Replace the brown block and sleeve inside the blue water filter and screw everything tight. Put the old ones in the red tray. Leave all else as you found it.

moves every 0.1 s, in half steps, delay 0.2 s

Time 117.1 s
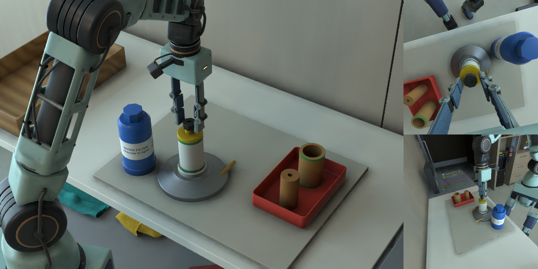C539 R489733546500600500419500559038e455627473

hold
hold
R500500500500506500500
R500500500500546500500
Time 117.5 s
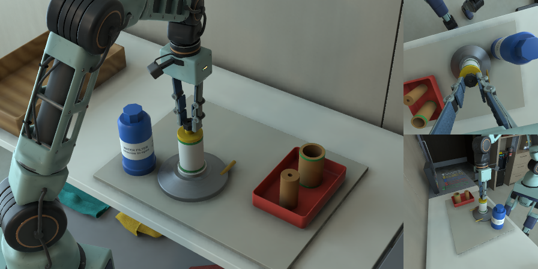C539 R489733546500600500419500559029e455627473

R500500500498590500500
R500500500498610500500
R500500500498616500500
R500500500498618500500
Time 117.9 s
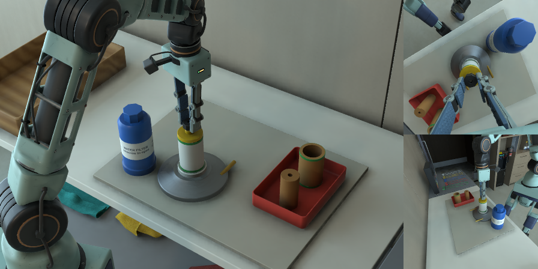C539 R489733546500600500445500583028e453626474

R500500500498618500500
R500500500496618500500
R500500502496616500500
R500500502496616500500
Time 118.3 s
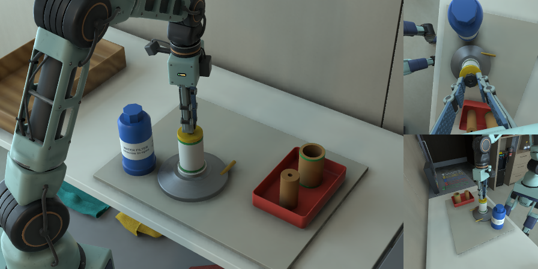C539 R489733546500600501530499595028e449625476

R500502502496618500500e496502510
R500502502496618500500
R500502502498620502500
R500502502498618500500
